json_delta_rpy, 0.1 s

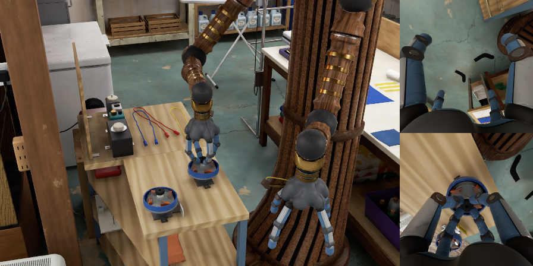R 529 -28 105, -1 0 -100, 14 99 0, 24, tips 0 -21 178, 23 -1 178, 1 22 178, -20 0 178. L 586 542 178, 0 0 -100, 0 -100 0, 195, tips 0 110 179, 110 0 179, 0 -110 179, -110 0 179. Base. Camera 1429 1243 1089, -50 -72 -49, -82 58 -1

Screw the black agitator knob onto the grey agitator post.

{"right": {"position": {"x": -0.2, "y": -0.6, "z": 0.8}, "rotation": {"roll": -0.1, "pitch": -0.3, "yaw": -12.4}, "grip": 0.05}}
